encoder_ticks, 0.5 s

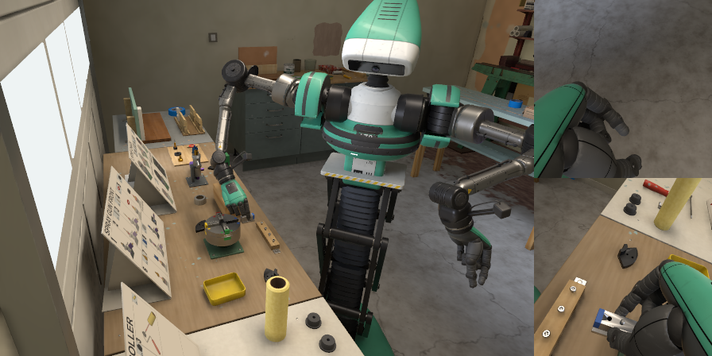R joints 39 107 -87 117 -29 31 100, 228 -357 112, -18 25 -95, 76 65 2, 4, tips 15 33 124, 16 59 125, 7 45 62, -11 43 56, -22 42 51. L joints 96 53 -105 101 76 -105 -159, 461 326 243, 44 17 -88, 77 -57 28, 13, tips 15 -27 124, 15 -66 125, 7 -44 74, -10 -40 66, -22 -39 60. Torso joints 415. Base. Camera 1266 99 832, -84 -31 -45, -36 93 3
2492,3271,1057,3379,1723,2405,3184,4,15,33,124,16,59,125,7,45,62,-11,43,56,-22,42,51,3135,2656,856,3202,2917,856,242,13,15,-27,124,15,-66,125,7,-44,74,-10,-40,66,-22,-39,60,415,0,0,2048

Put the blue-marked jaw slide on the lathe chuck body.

2493,3259,1070,3351,1723,2425,3190,0,17,48,119,19,43,119,7,45,62,-10,43,56,-22,42,51,3135,2657,856,3202,2917,856,243,13,15,-27,124,15,-66,125,6,-43,73,-10,-40,65,-22,-39,60,415,0,0,2048
